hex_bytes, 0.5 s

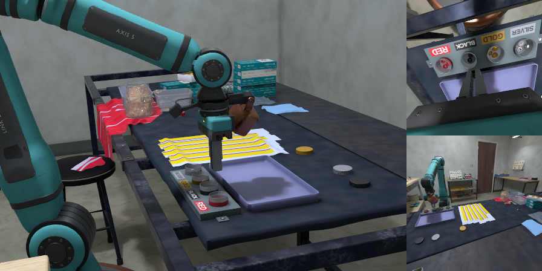R 10 387 1134, 0 100 0, -28 0 96, 7. Camera 464, -1 27 96, 100 5 0

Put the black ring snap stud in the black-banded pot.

8747EB8FE800800800FF3
